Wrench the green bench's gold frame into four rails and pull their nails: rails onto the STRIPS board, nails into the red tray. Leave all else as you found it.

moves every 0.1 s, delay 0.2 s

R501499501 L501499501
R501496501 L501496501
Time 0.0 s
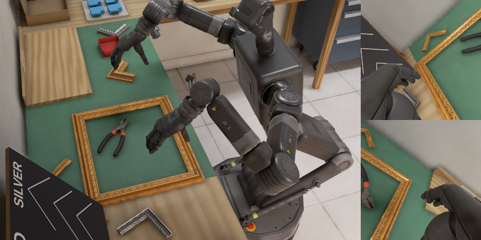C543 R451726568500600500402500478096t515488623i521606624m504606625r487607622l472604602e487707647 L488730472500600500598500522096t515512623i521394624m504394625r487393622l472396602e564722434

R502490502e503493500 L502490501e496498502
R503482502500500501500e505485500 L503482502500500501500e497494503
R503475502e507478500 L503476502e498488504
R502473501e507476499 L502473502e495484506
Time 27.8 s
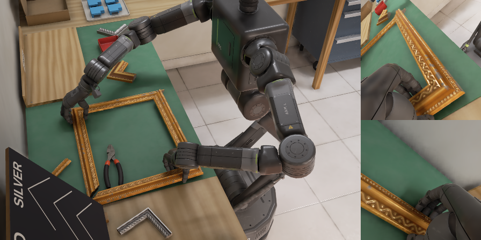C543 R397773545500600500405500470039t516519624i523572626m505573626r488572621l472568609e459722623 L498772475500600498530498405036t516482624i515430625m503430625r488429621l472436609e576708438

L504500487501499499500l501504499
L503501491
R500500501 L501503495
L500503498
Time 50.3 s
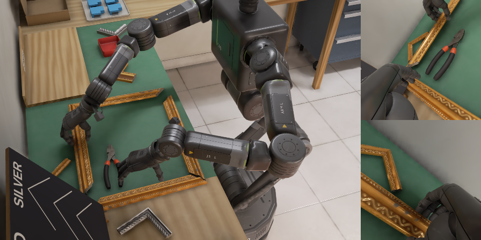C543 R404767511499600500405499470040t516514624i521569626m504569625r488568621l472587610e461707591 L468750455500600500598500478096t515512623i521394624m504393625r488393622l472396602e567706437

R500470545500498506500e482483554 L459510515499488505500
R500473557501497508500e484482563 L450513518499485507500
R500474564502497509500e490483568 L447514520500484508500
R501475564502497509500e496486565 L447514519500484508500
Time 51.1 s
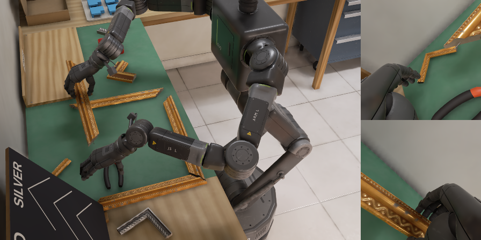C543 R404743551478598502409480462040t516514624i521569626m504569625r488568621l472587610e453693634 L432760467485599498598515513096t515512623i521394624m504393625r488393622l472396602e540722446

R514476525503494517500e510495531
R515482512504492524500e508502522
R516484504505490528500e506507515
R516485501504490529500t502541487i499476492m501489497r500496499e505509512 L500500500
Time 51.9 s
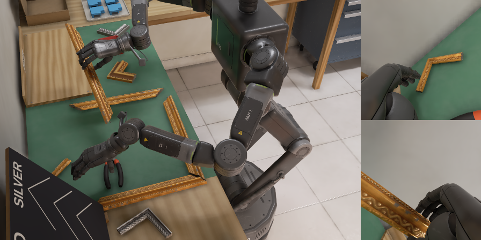C543 R413725565425566499447439442040t515515624i521569626m504570626r488567621l472587610e460692658 L426762469482598496596519519096t515512623i521394624m504393625r488393622l472396602e534726451

R519483492504490529500e501508501
R519484492504490529500m500487495e501506501
R518484492504489529500e502506502
R517485493504490527500e501502502
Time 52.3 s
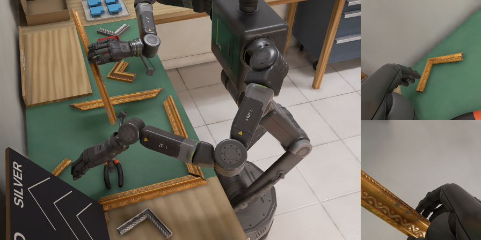C543 R420717562405530490485428432040t515515624i521569626m504570626r488567621l472587610e461697660 L426762469482598496596519519096t515512623i521394624m504393625r488393622l472396602e533726451

R511489496502494518500
hold
hold
R501499501500500500500
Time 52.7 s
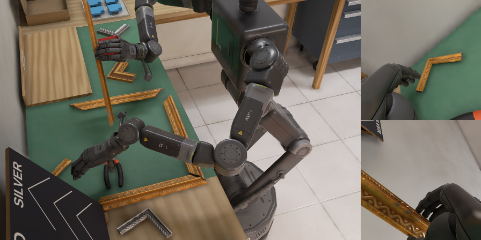C543 R425711559402500480515431429040t515515624i521569626m504570626r488567621l472587610e461698660 L426762469482598496596519519096t515512623i521394624m504393625r488393622l472396602e533726451

hold
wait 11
Rt502540487r500498500
hold
hold
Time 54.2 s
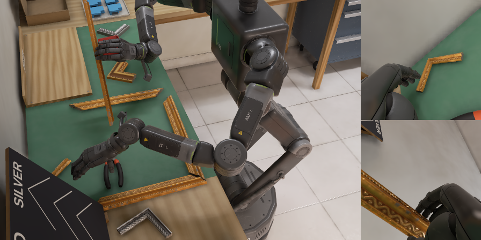C543 R425711559402500480515431429040t515515624i521569626m504570626r488567621l472587610e461698660 L426762469482598496596519519096t515512623i521394624m504393625r488393622l472396602e533726451

hold
hold
R500502498500499501500 L502511499500499501500
R499505495 L502521499
R499507493500498501500 L504523500
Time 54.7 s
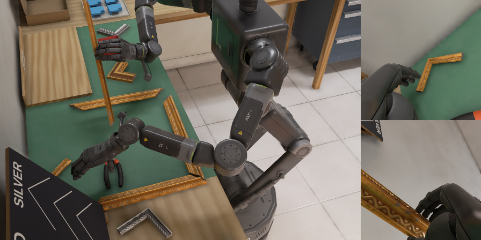C543 R425711559402500480515431429040t515515624i521569626m504570626r488567621l472587610e461698660 L426762469482598496596519519096t515512623i521394624m504393625r488393622l472396602e533726451

R499507493500498502500 L506514501
R499508494 L510507502
R500507495500499501500 L513501503
R500506494500498501500 L515499503
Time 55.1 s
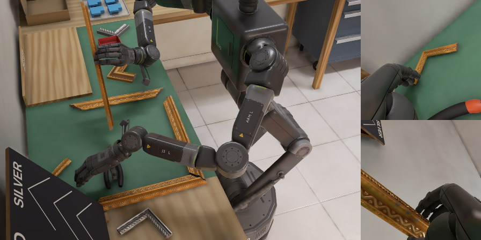C543 R424715556403498477518432429040t515515624i521569626m504570626r488567621l472587610e460700658 L428770469481598496596519520096t515512623i521394624m504393625r488393622l472396602e536729452

R499507494500498501500 L514498504e510497494
R499507494500498501500 L512499503t499501500
R499508494500499502500 L508497502
R499507494500499502500 L504492501t499502499
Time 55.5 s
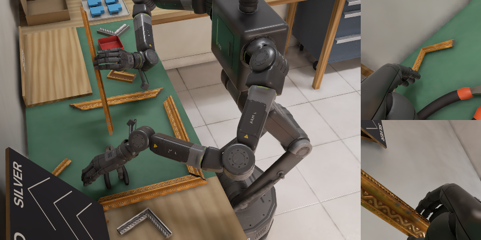C543 R423718553403497475521432430040t515515624i521569626m504570626r488567621l472587610e459702655 L433771470481598496596520520096t516511623i521394624m504393625r488393622l472396602e540729450

R499507494499498501500 L501485502
R499507495499498501500 L504484505501498499500t500501500
R499508495500498501500 L510487508501495498500
R499507494e497501491 L517493514501492497500
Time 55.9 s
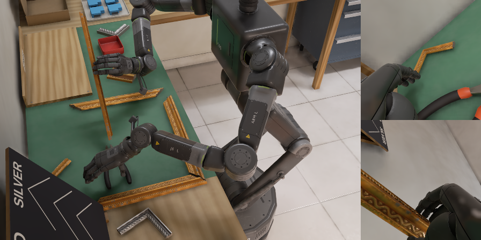C543 R422722550404494473524432431040t515515624i521569626m504570626r488567621l472587610e459705652 L435767471481598496596519520096t514513622i521394624m504393625r488393622l472396602e541728449

R500506494500499501500 L521500517501491496500
R500503497 L516502513501494497500
hold
hold
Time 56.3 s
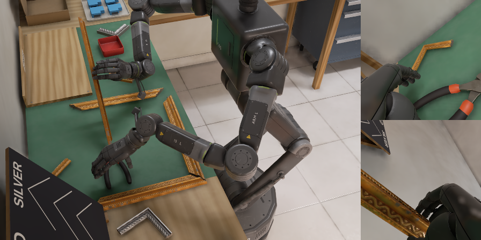C543 R422725548405493471526433431040t515515624i521569626m504570626r488567621l472587610e458706649 L442766476486599496594515531096t515513623i521394624m504393625r488393622l472396602e542728449

hold
hold
hold
hold
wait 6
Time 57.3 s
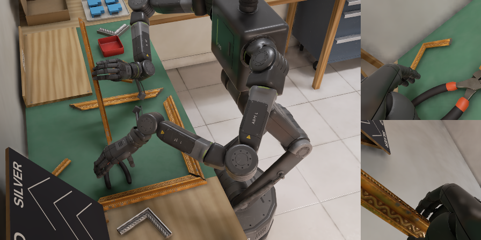C543 R422725548405493471526433431040t515515624i521569626m504570626r488567621l472587610e458706649 L442766476487599496594514532096t515513623i521394624m504393625r488393622l472396602e542729449

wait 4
Ri499476492m501486494
R500502501500500501500 L502501498500500498500
R500506502 L503504493501500495500
R500510502500501501500 L503506489502500492500
R500510500 L503507487503501491500
R501508498 L503508490503501493500
R502504497 L503508495501500496500
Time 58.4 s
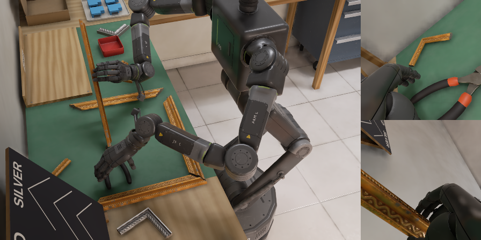C543 R421728548404492472526433431040t515515624i521569626m504570626r488567621l472587610e458708648 L443767474493600497594507532096t515513623i521394624m504393625r488393622l472396602e541728449

R503502495 L502508499
R504501494 L501509501
R504501493 L500507500
R503500493 L500503500
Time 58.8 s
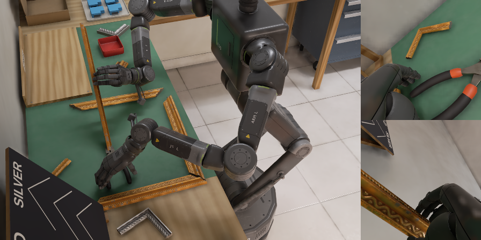C543 R422730546404492472526433431040t515515624i521569626m504570626r488567621l472587610e458710646 L444771471500600500595500531096t515513623i521394624m504393625r488393622l472396602e541728449

R502500495 L501500501
hold
hold
hold
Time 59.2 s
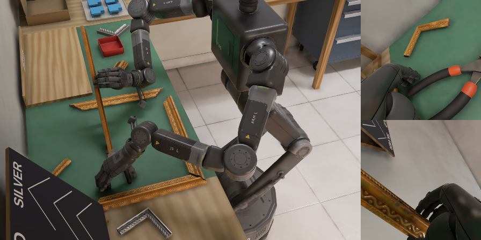C543 R423731543404492472526433431040t515515624i521569626m504569626r488567621l472587610e458712643 L444774471500600500595500531096t515513623i521394624m504393625r488393622l472396602e541728449

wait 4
Lt500491502i500509502m500505501r500504500l500503502
Lt500485502i500514502m500511501r500509500l500507504
Lt500492501i500508501m500513500r500512500l500509504
Lt500501500i500504500m500511500r500510500l500505502
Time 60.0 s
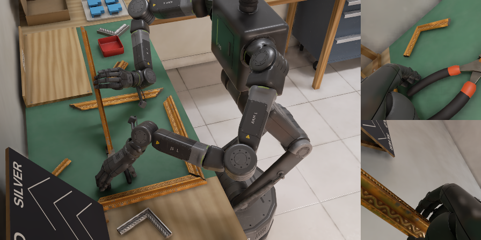C543 R423731543404492472526433431040t515515624i521569626m504569626r488567621l472587610e458712643 L444774471500600500595500531095t515508624i521400625m504396625r488396622l472398603e541729449

Lt501488501i500504500m501500500r500503500l500502501
Lt502462497i499519500m500506500r500502500l500502501
Lt504444489i499529499m500512500r500502500
Lt504450488i499530498m500514499
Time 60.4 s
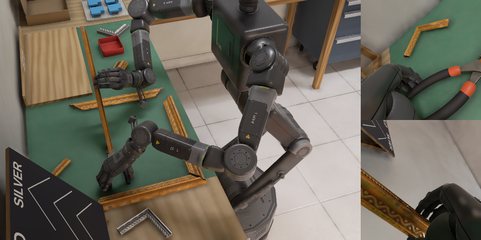C543 R423731543404492472526433431040t515515624i521569626m504569626r488567621l472587610e458712643 L444773471500600500595500531075t515497625i521408626m504406625r488407622l472404607e541728449

Lt504456489i499529497m500516498r500507500l500503501
Lt503466493i500524499m500513499r500506500l500504501
Lt502474497i500519500m500507500r500504500l500503501
Lt501482498i500514500m500504500
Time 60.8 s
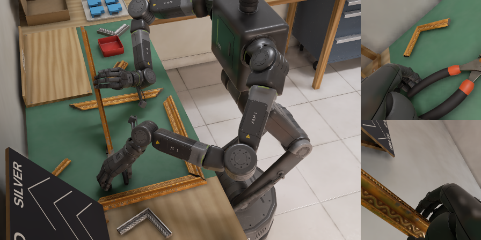C543 R423731543404492472526433431040t515515624i521569626m504569626r488567621l472587610e458712643 L444773471500600500595500531069t515492625i521408626m504408625r488408622l472408608e541728449

Lt501488499i500510500m500502500r500502500
Ri499477493m500486494r500499500 Lt501482499i499516500m500506500r500503500
Lt502463494i499525499m500511500r500505500
Lt504447485i499533496m500516498r500507500
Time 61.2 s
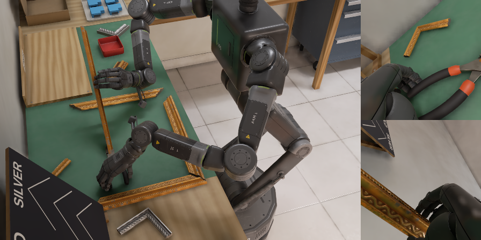C543 R423731543404492472526433431040t515515624i521569626m504569626r488567621l472587610e458712643 L444774471500600499595500531071t515494625i521408625m504408625r488409621l473410609e541728449

Lt504446485r500507500
Lt505445483i500536495m501518498l500503500
hold
Li499536494r501507500
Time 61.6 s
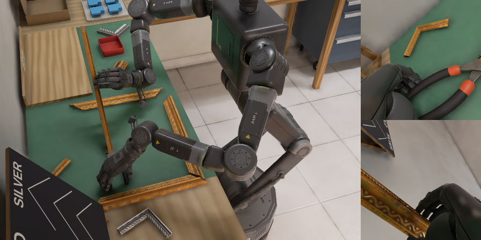C543 R423731543404492472526433431040t515515624i521570626m503570626r488567621l472587610e458712643 L444774471500600500595500531069t515493625i521409625m504409625r487410621l473411609e541728449

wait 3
R503495496502500501500
R505490490505500502500e496490494
R506488487508500503500e495486492
R506488486509500503500
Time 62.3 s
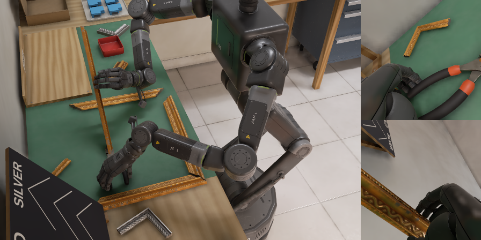C543 R423731543404492472526434430040t515515624i521570626m503570626r488567621l472587610e457711643 L444774471500600499595500531069t515493625i521409625m504409625r488410621l473413609e541728449

R507487484509499503500
R508486481510499503500
R509485480511499504500
R509485480512500504500e495481486 Lt506448483r500507500
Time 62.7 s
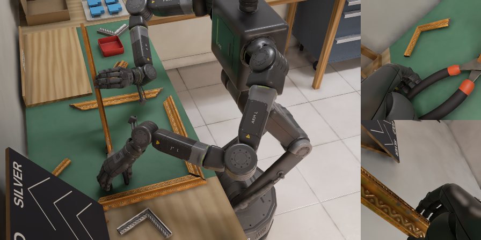C543 R424726537405491471529444423040t515515624i521570626m503569625r487567621l472587610e455706640 L444774471500600499595500531068t515493625i520410625m504410625r488410621l473413609e541728449

R509487479512500504500e495480484
R509488479512500503500e496481483
R509490479511500503500e497484481
R510491477511499503500e497481481
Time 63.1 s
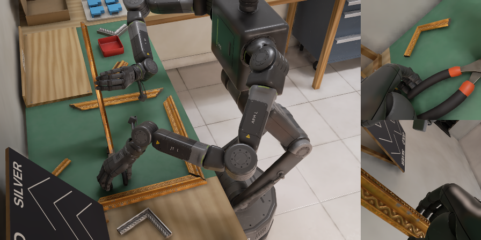C543 R427719529405490469532459415040t514515624i521569626m503570625r488567621l472587610e453698635 L444774471500600499595500531064t513490625i521411625m504411625r488412622l473413609e541728449

R510493476512499503500
R510493475512500503500
R510494475512500503500
R510495476512500504500 Lt508448483r500507500
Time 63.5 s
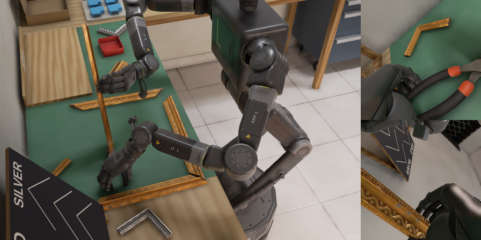C543 R430714520406491467534474410040t514514624i520569626m503569625r488566621l472587610e452691628 L444774470500600499595500532064t512490624i520411625m504411625r487412622l473413609e541728449

R509494477512500504500e503478474
R509495478511501503500e504478474
R509496478511501503500e505480474
R509497478511500504500e507482473 Le500497499
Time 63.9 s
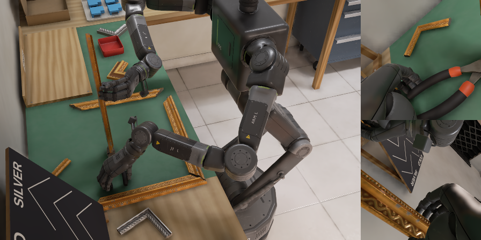C543 R434712510407491466535491407040t513514624i521569626m503569625r488567621l472587610e453683618 L444774470500600499595500531064t513490625i520411625m504411625r487412622l473413609e541728449

R508498478510500504500t505541487i500478493r499499501 Lt509448483m500516498
R508498478510501504500e508489474
R509499478511500504500e507495477
R509499479511500503500r500497500
